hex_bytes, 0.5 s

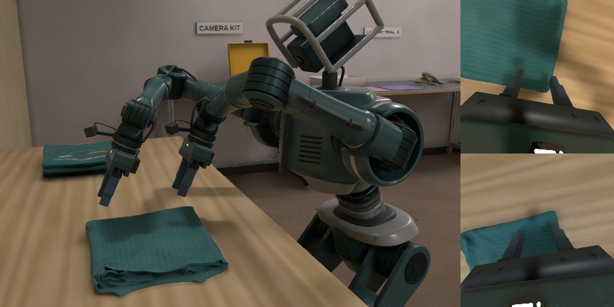R -302 370 1086, -40 90 -14, -31 1 95, 54. L -129 370 1146, -40 91 -14, -31 1 95, 52. Base. Camera 1269, 0 24 97, 100 1 0

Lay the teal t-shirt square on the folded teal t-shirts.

78692490B80080080081D784928913800800800863800800800
